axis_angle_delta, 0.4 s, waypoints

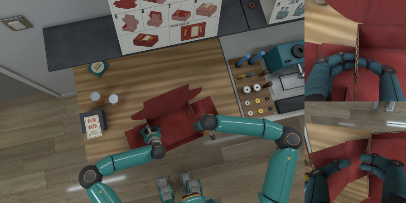R 480 -168 88, 3 -19 -98, -19 96 -19, 19, tips 0 -19 130, 12 17 129, -12 18 131. L 515 126 27, 51 9 -86, 17 -99 0, 0, tips 0 8 129, 12 -7 129, -12 -6 132. Base. Camera 449 119 1193, 18 -3 -98, -20 -98 0

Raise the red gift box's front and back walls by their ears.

right position: 3.3 0.7 -1.5; rotation: -0.85 -0.41 0.32 0.3; gripper: 2.2; thumb: 0.0 0.0 0.0; index: 0.0 0.2 0.2; middle: 0.0 0.2 0.0
left position: -0.1 0.1 -0.6; rotation: 0.27 0.96 0.00 1.0; thumb: 0.0 -1.6 -1.3; index: 0.0 1.5 -0.7; middle: 0.0 1.6 -1.2
